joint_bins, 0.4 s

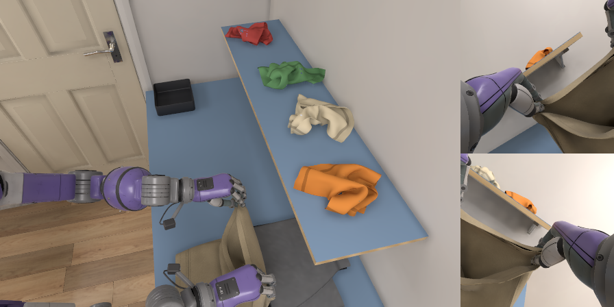R joints 60 18 -36 102 -9 -58 42, 657 -68 1018, 62 5 -78, 78 6 62, 0, tips 15 37 125, 22 50 126, 5 52 127, -12 47 122. L joints 56 26 -30 105 0 -54 38, 656 141 1017, 61 -4 -79, -79 5 -62, 0, tips 16 -36 124, 21 -48 125, 5 -48 126, -13 -47 121. Torso joints 452. Base. Camera 557 -258 1700, 12 64 -76, 97 -22 -3

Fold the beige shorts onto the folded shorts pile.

115 132 129 154 123 115 128 0 128 128 128 128 128 128 128 128 128 128 128 128 113 134 132 154 124 117 131 0 128 128 128 128 128 128 128 128 128 128 128 128 128 152 128 128
